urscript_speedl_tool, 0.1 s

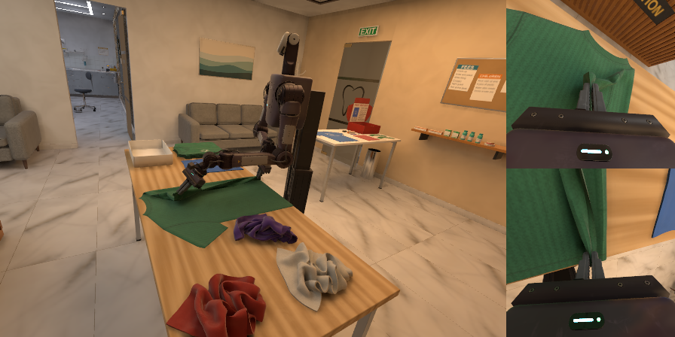R 96 587 1383, -19 93 31, -47 -36 81, 4. L -288 555 1031, -61 76 -21, -67 -37 64, 4. Base. Camera 1423, 4 36 93, 99 -11 0

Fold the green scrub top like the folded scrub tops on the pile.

speedl(in_tool([-0.003, -0.026, 0.036, -0.21, 0.01, 0.01]), a=5) # right
rq_move(243) # right
speedl(in_tool([-0.061, -0.072, 0.095, -0.02, 0.09, -0.31]), a=5) # left
rq_move(243) # left
set_base([0.000, 0.000, 0.00])
